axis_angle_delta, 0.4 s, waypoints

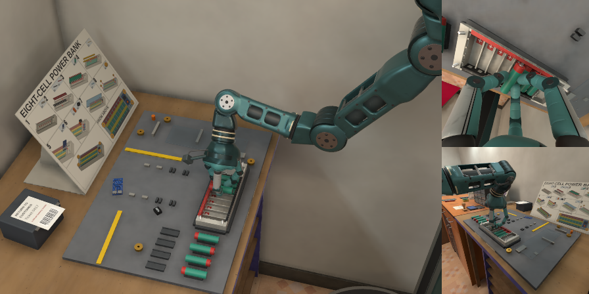R 522 48 62, 0 0 -100, 5 -100 0, 16, tips 0 -22 154, 11 6 149, -11 7 149. Base. Camera 168 1124 1267, 23 -69 -68, -95 -31 0

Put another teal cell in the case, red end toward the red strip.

position: -0.2 -0.2 -0.8; rotation: 0.03 -1.00 0.00 5.0; gripper: 0.1; thumb: 0.0 1.4 -0.6; index: -0.6 -0.4 -0.3; middle: 0.7 -0.4 -0.4
base: 0.0 0.0 0.0
